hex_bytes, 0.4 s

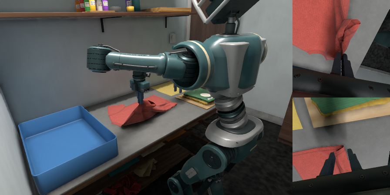R 209 460 1174, 2 100 0, 69 -1 -73, 34. L -46 405 887, 0 100 1, 69 0 -73, 4. Base. Camera 570, -1 40 92, 100 4 0

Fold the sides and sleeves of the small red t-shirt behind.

800800800800800800B0C7CF8F08DB800800800F12800800800
